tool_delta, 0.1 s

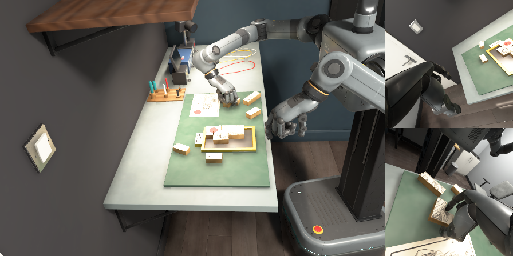R 64 796 1227, 0 100 0, 76 0 -65, 26, tips 17 17 123, 26 75 125, 6 44 75, -13 40 67. L 191 577 700, 1 100 0, 99 -1 12, 46, tips 17 -4 124, 27 -89 125, 6 -43 75, -13 -40 66. Camera 827, -7 60 80, 99 12 0

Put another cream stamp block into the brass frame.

R500500500500500500492t500508501i500492500m500500499r500500500 L500500500500500500501t500500500i499500500m500499499r500499499
